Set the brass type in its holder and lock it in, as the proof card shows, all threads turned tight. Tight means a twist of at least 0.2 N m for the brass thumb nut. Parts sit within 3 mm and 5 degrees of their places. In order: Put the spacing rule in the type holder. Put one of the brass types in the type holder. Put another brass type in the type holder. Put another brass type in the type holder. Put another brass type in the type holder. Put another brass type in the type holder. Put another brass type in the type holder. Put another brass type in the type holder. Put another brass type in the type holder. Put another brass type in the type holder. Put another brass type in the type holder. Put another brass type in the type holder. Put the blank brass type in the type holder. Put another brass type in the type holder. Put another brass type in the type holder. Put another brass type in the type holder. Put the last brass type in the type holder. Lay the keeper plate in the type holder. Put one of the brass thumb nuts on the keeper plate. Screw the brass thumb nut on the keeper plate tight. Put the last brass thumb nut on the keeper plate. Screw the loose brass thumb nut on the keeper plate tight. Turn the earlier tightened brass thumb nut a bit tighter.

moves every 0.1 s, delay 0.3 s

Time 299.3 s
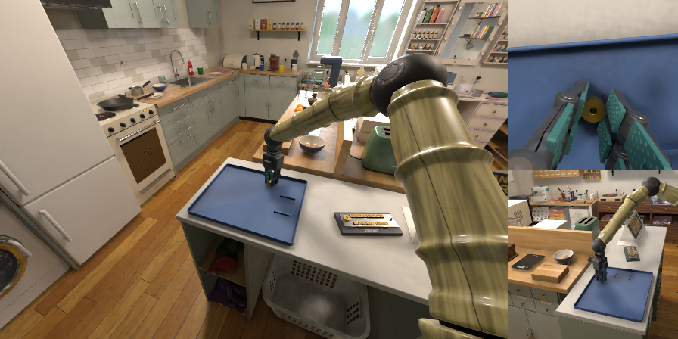C536 R523649434500600501574500433023e575525348

R510479495499497500500e513489491
R519488490500495500500e521490490
R531495483500492500500e531490487
R541497478500489500500e539489484
R549499474500487500500e546490480
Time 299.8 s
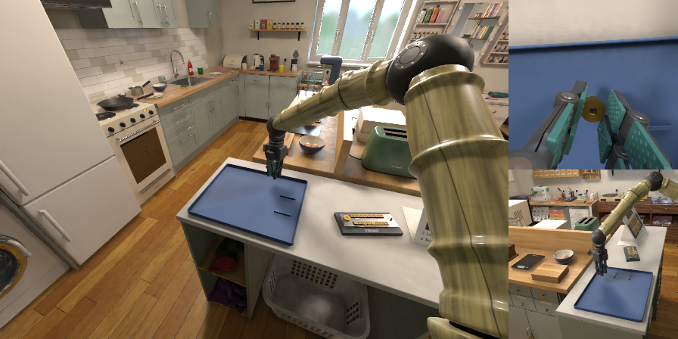C536 R527637432500600501576500435023e578518344

R554499471499485500500e549491476
R555499470499485500500e550493474
R554499471499485500500e549495472
R555500470499485499500e549497470
R555499469500485499500e549499468
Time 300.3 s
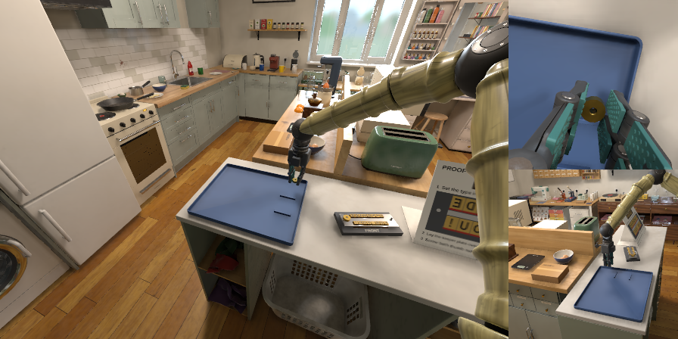C536 R551636419500600501589501454023e599512334

R554499469500485499500e548501466
R554499469499485500500e547504464
R554500470499485500500e546506462
R554499470500485499500e545508460
R553499470500486499500e543510458
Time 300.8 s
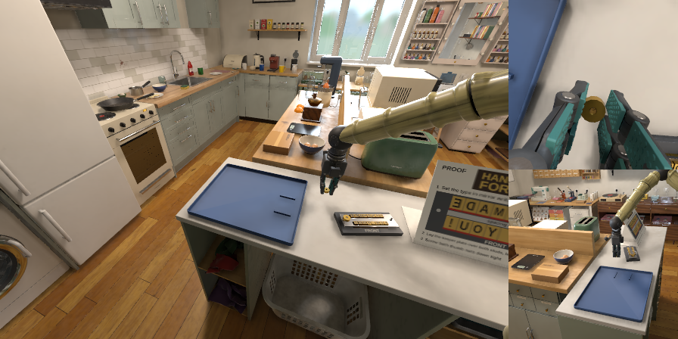C536 R580636402500600502598501481023e626511317

R550499471499487499500e538511459
R545499474499488499500e533512462
R540499477499489499500
R535499480499490499500
R530499483500492499500
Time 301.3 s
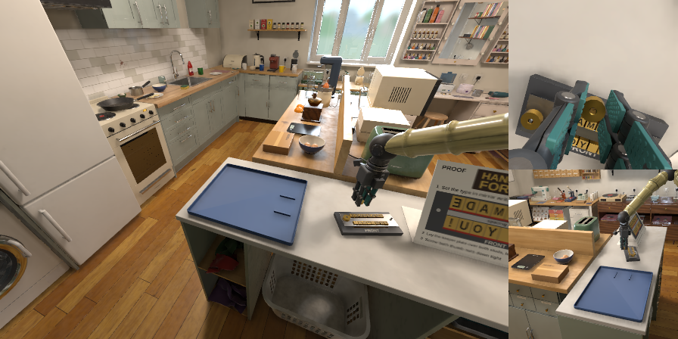C536 R609636386499600502600501508023e651516294

R525499486500494499500e517511477
R521499488499495500500
R517500490500495500500
R514501492500496499500
R510502494500497499500
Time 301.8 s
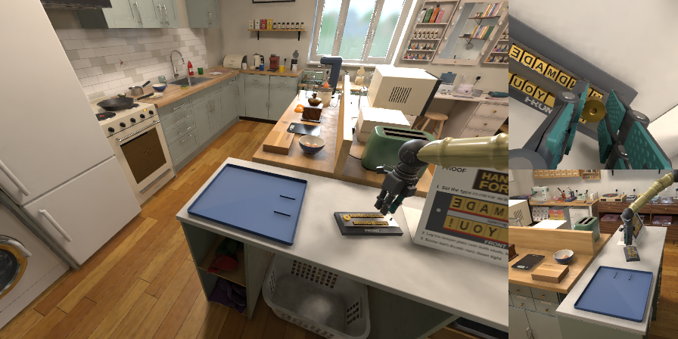C536 R625636376500600502597500524023e664522278

R507504495
R505505497500499500500
R503503498500499500500
R500501499
hold
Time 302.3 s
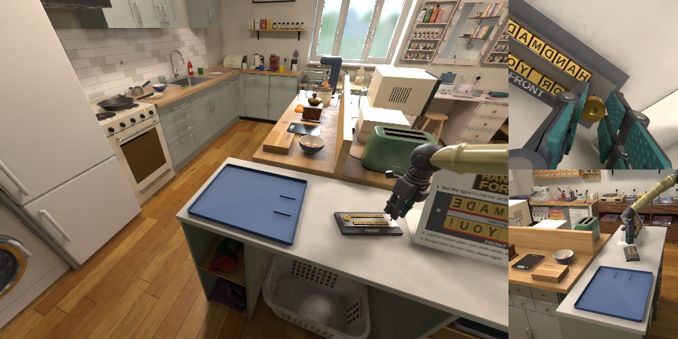C536 R632638373500600502596500529023e668526271

hold
hold
hold
R499500500
R498501500
R498502500
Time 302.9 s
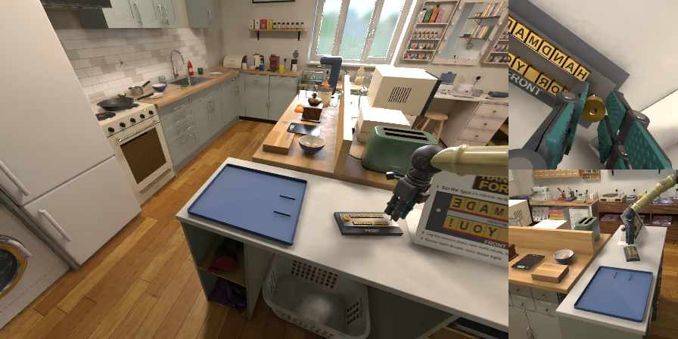C536 R632638372500600502595500530023e668526271

R499502500
R499502500
R499502500
R499502500
R499503500
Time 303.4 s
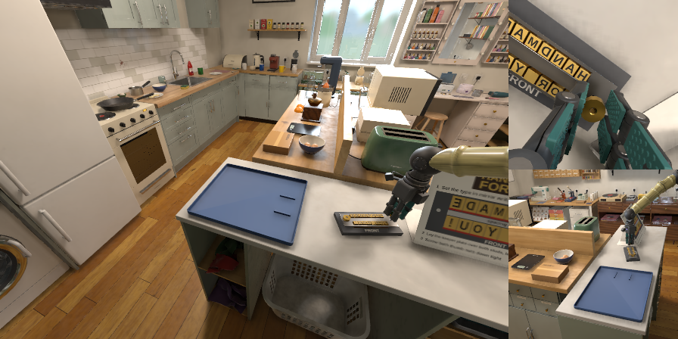C536 R632640373500600502595500530023e668526271

R499503500e501503502
R500503500e501504502
R500504500e501503501
R499503500e500502501
R499501500e500501501
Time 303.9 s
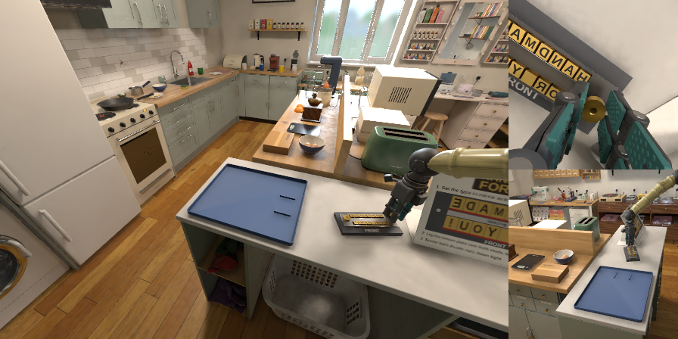C536 R632641373500600502595500530023e668527272

R499501499
R499501499
hold
hold
R499500500500508500506
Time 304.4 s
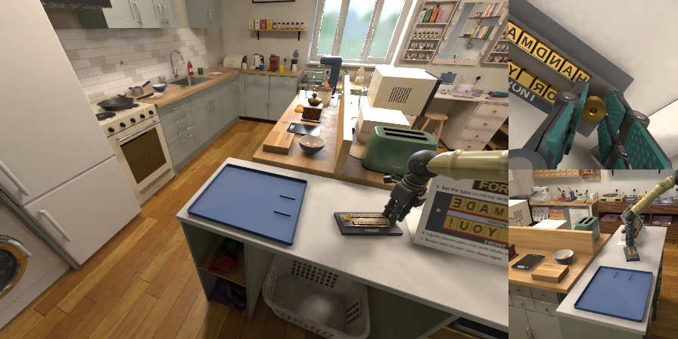C536 R632643373500600502595500530023e668528273

R499500500500518500500
R499500500500531500500e493490505
R499500500500543500500
R499500500500550501500e487482508
R499500500500553501500e486481508
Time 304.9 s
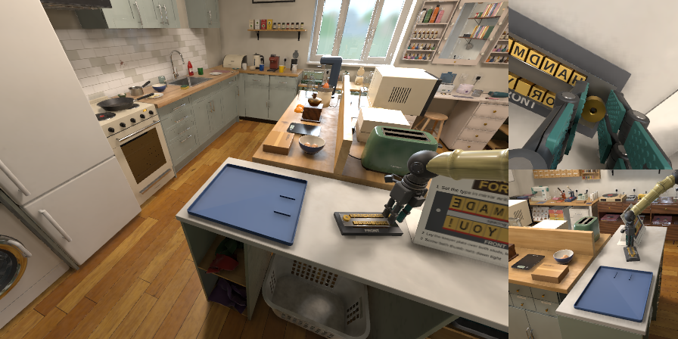C536 R632643373500600502599500511023e667526274

R499500500500555500500e483479511
R499500500499555500500
R499500500499554501500e477476513
R500500500500555500500e476476513
R500500500500555500500
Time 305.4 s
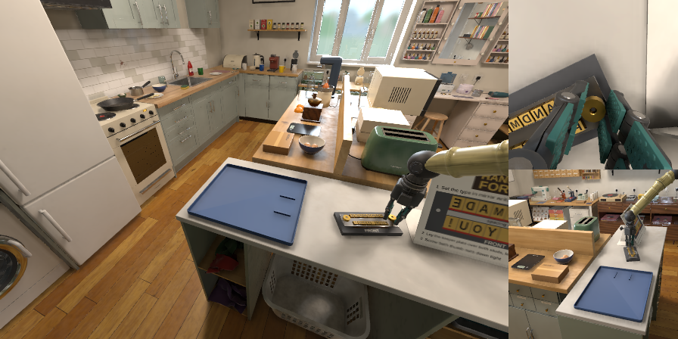C536 R632643373500600502566501425023e660517278

R500500500500554500500e470475517
R500499500500552499500e469477517
R500499500500548499500
R500499500500537500500
R500499500500523500510
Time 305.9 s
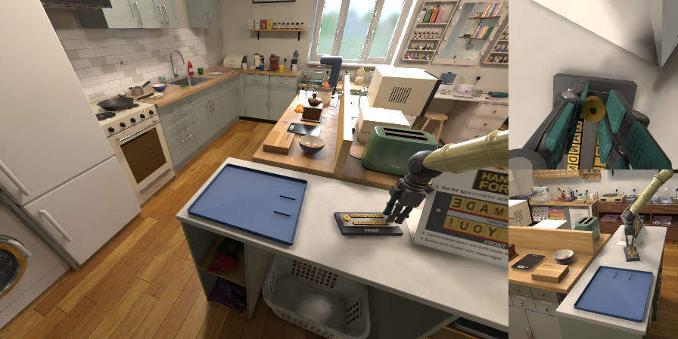C536 R632643373499600502470501404023e647503286

R500499500500503499500e498499502
R500499500500485499500
R500500499500467500500
R499500500499453500500e530520484
R499500500500445499500e534526482
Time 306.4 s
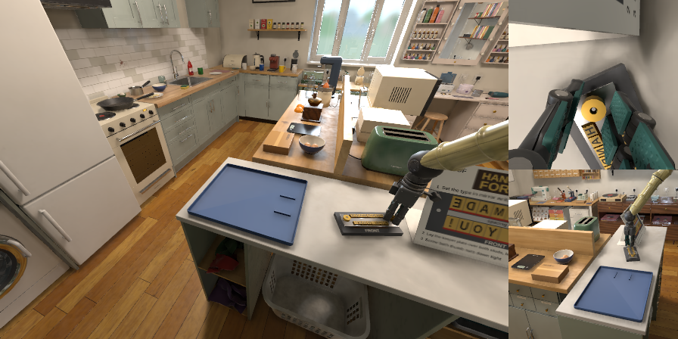C536 R632643373500600502435501424033e637497291

R500500500500442499500
R499500500500443500500e529527483
R498499500500444500500e528528484
R499500500500444499500e524526486
R500500500500444499500
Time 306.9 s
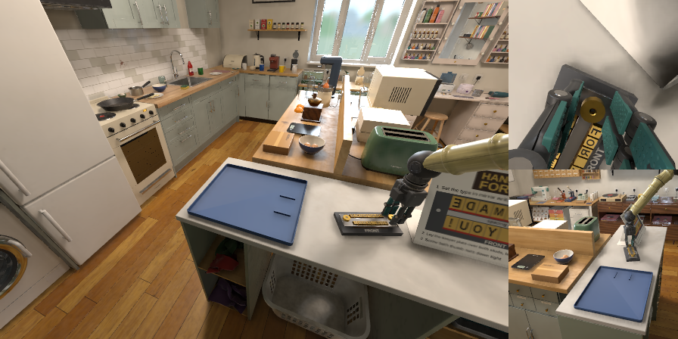C536 R632643373500600501522501403033e651507283

R499500500500446500500e518523490
R499499500500447500500e517523490
R499500499500447499500e514521492
R499500500500447499487
R499500500500455500500e509515495
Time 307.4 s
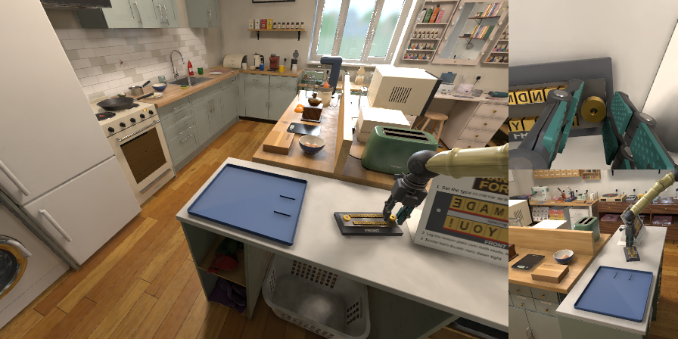C536 R632643373499600502595501470033e664521276

R499499500500468500500
R499500499500488500500
R499500500500507500500e500499500
R499500500500526500496
R499500500500542500500e492487505
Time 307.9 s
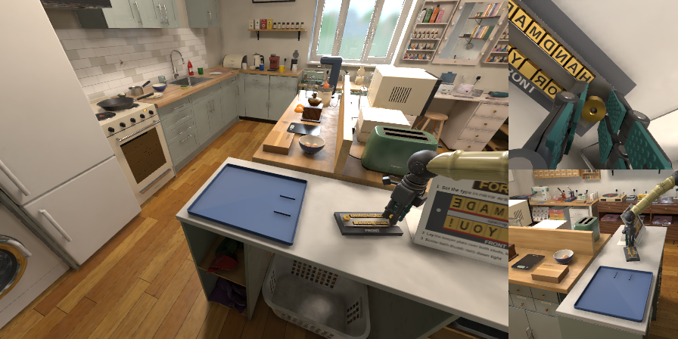C536 R632643373500600501589500545024e669529272

R499500500500551500500
R499500500500553500500e488482507
R499500500500553500500
R500500500500553501500e484479509
R499500500500553501500e482478510
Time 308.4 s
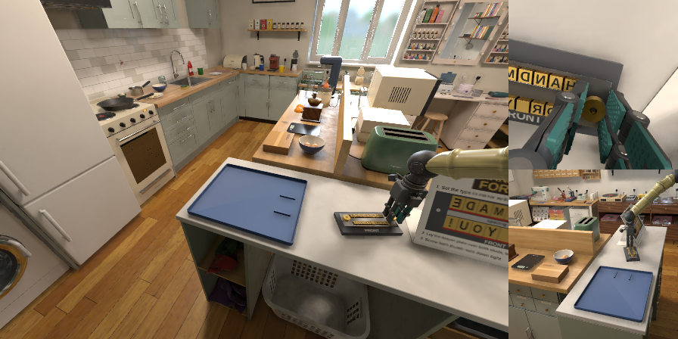C536 R632643373500600502598500480023e666524275

R499500500500554500500e479477513
R499499500500556500500e476475514
R500499500500558500500e473474516
R500499500500557500500
R500499500500556500500e467475519
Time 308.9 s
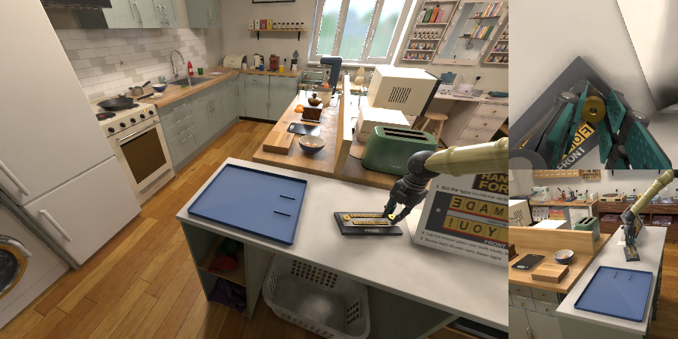C536 R632643373500600502536502407023e657513280

R500499500499551500500
R500499500499538500500e475484514
R500499500500522499510
R500499500500502499500
R500499500500484499500e511507494
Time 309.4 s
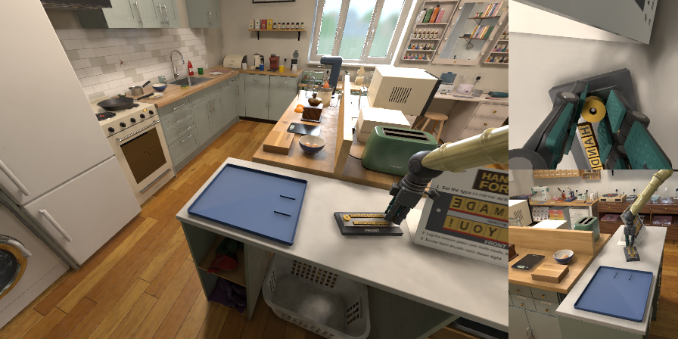C536 R632643373499600501440500420023e641500289

R500500500500465500500
R500500499500452500500e531521483
R500500499500445499500e532525482
R499500500500442499500
R498500500500443500500e528527485
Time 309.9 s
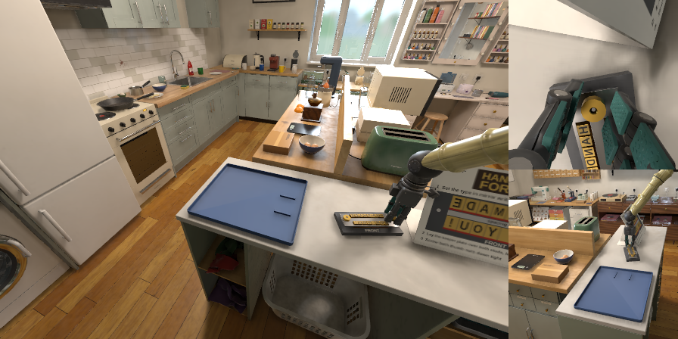C536 R632643373500600501461501408034e642500288

R498499500500444500500e527527485
R500500500500445499500e523526488
R499500500500446499500
R498500500500446500500e517523491
R499499500500447500500e516523491
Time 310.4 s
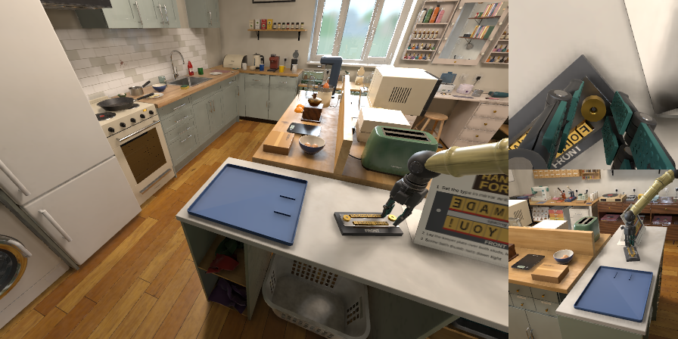C536 R632643373500600502561502421034e658514279

R500500500500447499500e514521492
R499500500500448499487
R498500500500455500500e509515495
R499499500500468500500
R499499499500488500500
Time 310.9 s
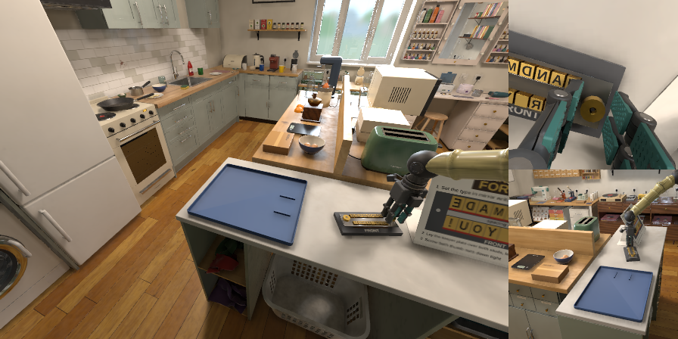C536 R632644373500600501600500509034e667526274

R499499500500507500500e499499500
R499499500500526500496
R499499500500542500500e492487505
R499499500500551500500
R499499500500553500500e488481507
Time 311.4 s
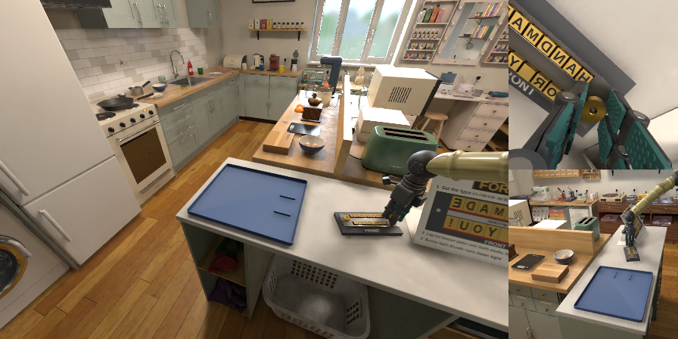C536 R632643373500600501594500535023e669530272

R499499500500553500500
R499499500500553500500e485480508
R499499500500554500500
R500499500500555501500e481477511
R499499500500555500500e478476513
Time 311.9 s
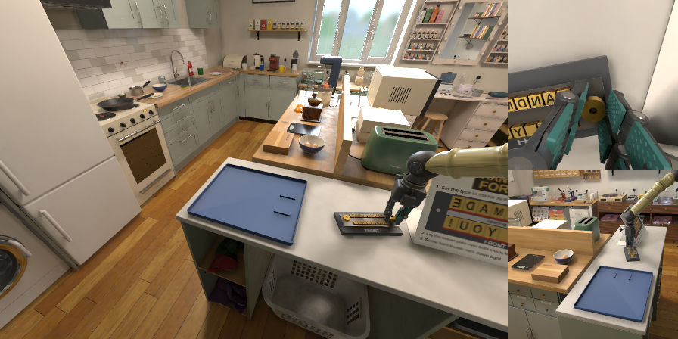C536 R632644373500600501583501444023e663521276

R500499500500557500500
R500499500500558500500e470473516
R500499500500556500500e470475517
R500499500500551500500e470477517
R500499500500538499500
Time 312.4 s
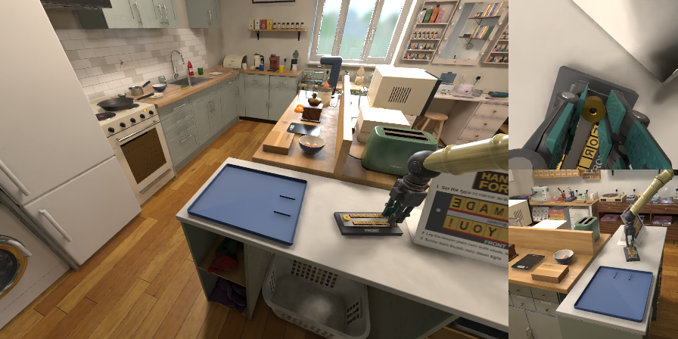C536 R632644373499600501493501400023e652508283

R500499500500524499500e482489509
R500498500500512499500
R500498500500504500500
hold
hold
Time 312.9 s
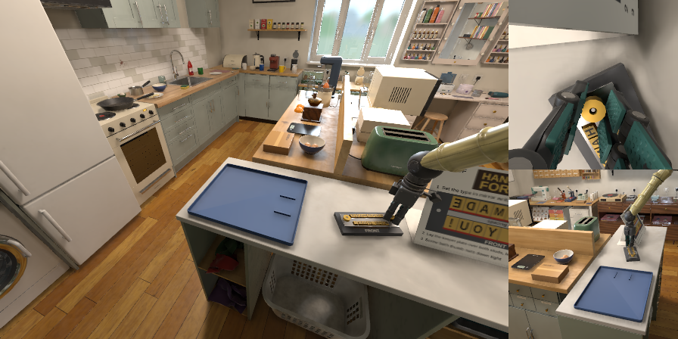C536 R632644373500600502429501429023e639498290

R500499500500491500510
R499499500500480500500e513508493
R499499500500465499500e522514487
R499500499500453499500
R499500499500446500500e532525482
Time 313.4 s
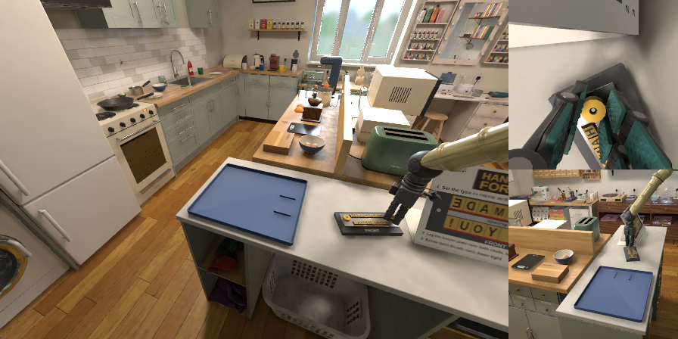C536 R632643373500600501435501424029e639498290

R499500500500443500500e533528482
R500500500500443500500e529528484
R500500500500444499500e524526486
R499500500500445499500
R498500500500446499500e519523490
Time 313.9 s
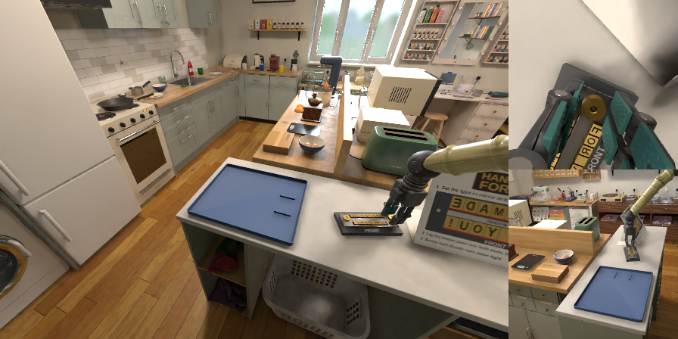C536 R632643373500600502522502402033e653509282

R498500500500446500500
R499500499500446500500e515522491
R500499500500447499500e513520492
R499499500500447499500
R499499500500455500487e509515495
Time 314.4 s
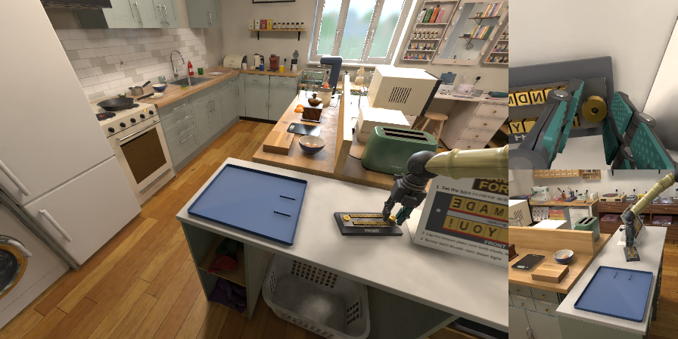C536 R632644373500600502595501468033e664522275

R499500500500467500500
hold
R499500499500505500500
R499500499500524500500e496494503
R499500499500541500496e493489505
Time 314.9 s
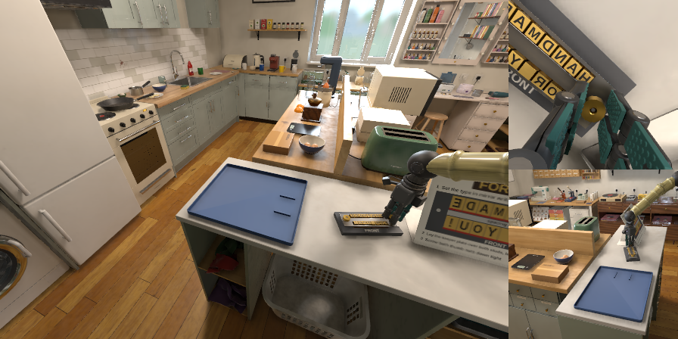C536 R632643373500600502590500545023e670531272

R499500500500551500500e490484507
R499500500500554501500
R499500500500553501500e486481508
R499500499500553500500e485480509
R499500499499554500500
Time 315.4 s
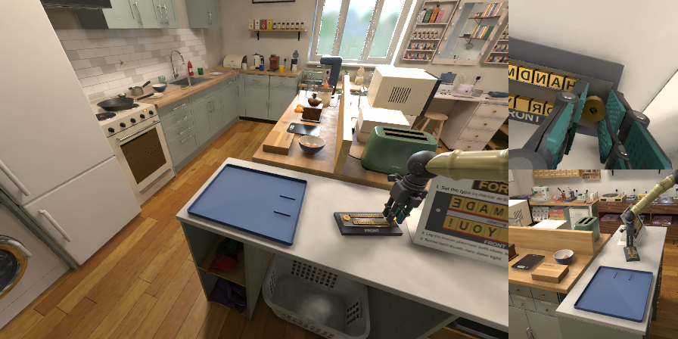C536 R632644373500600502599500483023e667526274

R499499500499554501500e480477513
R499499500500555500500e479477512
R499499499500557500500e475475514
R499499499500558500500e471473516
R499499500500556500500
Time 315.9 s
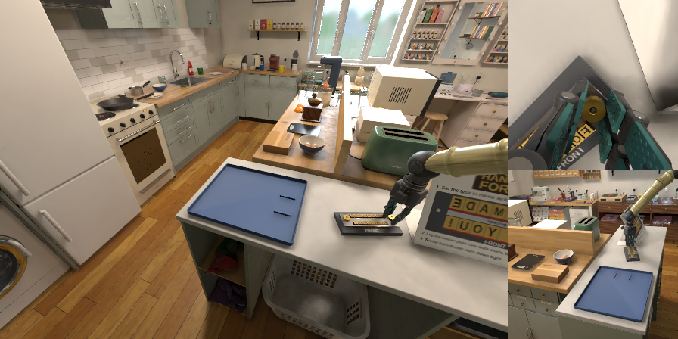C536 R632643373499600501538501407023e658514279

R499499500500552500500e469476518
R499499500499540500500
R500499500499524500510e485490509
R500499499500504499500
R500499499500486499500e509506494
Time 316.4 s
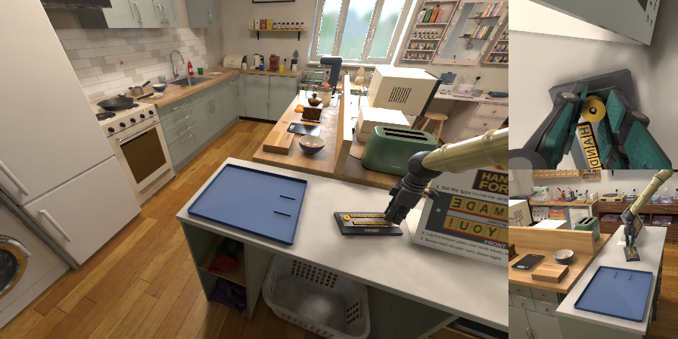C536 R632644373499600502441501419023e644501287

R499499500500467500500
R500500500500453500500e529521484
R500500500500445500500e531525483
R499500500500443499500e530527483
R499500500500443499500
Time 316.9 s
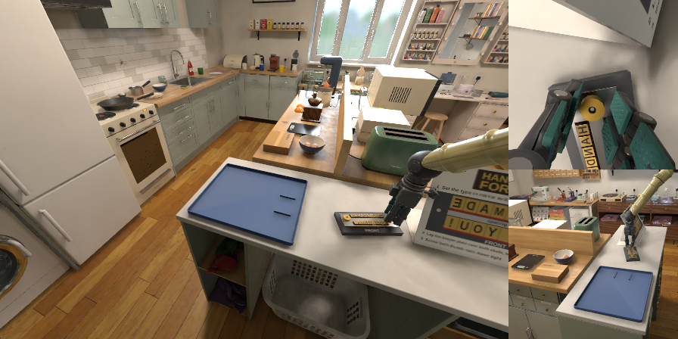C536 R632643373500600501460501409033e644502287

R499500500500444500500e524526487
R499500500500445500500e522526488
R499500500500446499500e519524489
R499499500500447499500
R499499500500447500500e514520492
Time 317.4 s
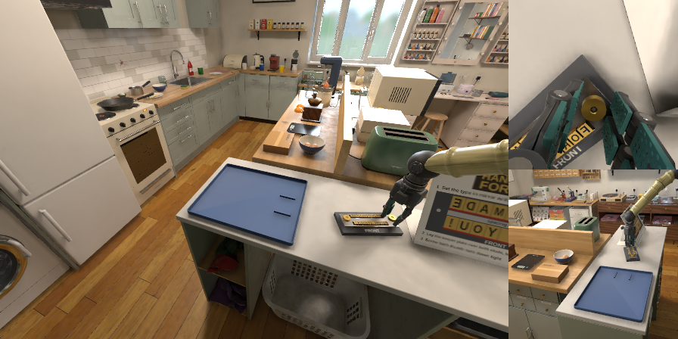C536 R632643373500600501560501420033e659516278

R499500500500447500500e513520492
R499500500500447499500e511519494
R499500500500454499487
R499500500500467500500
R499499499500486500500
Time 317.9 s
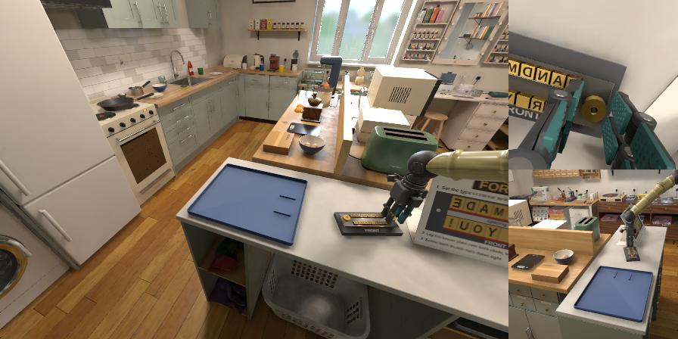C536 R632643373500600501600500507033e668527273

R499499499500505500500e500500500
R499499500500524500500e497494502
R499499500500541500496e493488504
R499499500500551500500
R499499500500553500500e488481507
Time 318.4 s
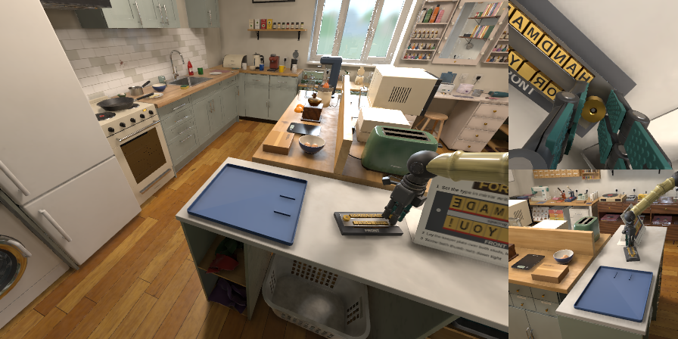C536 R632643373500600501593500537023e670531272

R499499499500553500500e488482507
R499499499500554500500
R499499499500554501500e483478510
R499499500500554500500e483479510
R499499500500555500500
